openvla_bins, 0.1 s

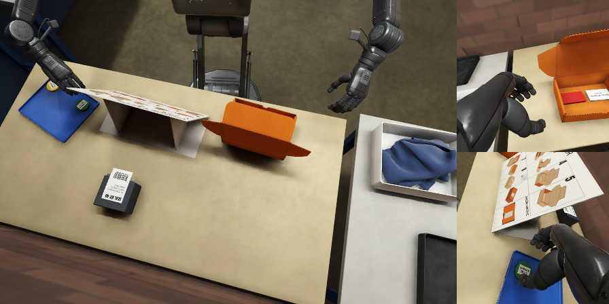R -593 -271 1046, 3 32 95, 73 64 -24, 62, tips 15 8 124, 21 85 126, 4 86 125, -12 86 122, -28 87 109. L 345 -179 898, -46 30 84, 7 -93 37, 52, tips 15 -13 124, 21 -80 125, 4 -80 125, -13 -81 122, -27 -83 109. Base. Camera 1818, -2 -32 -95

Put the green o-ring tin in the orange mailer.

124 138 140 128 128 129 162 128 128 128 128 128 128 128 128 128 128 128 128 128 128 128 128 128 128 128 128 128 138 128 128 128 128 128 128 128 128 128 128 128 128 128 128 128 128 128 128
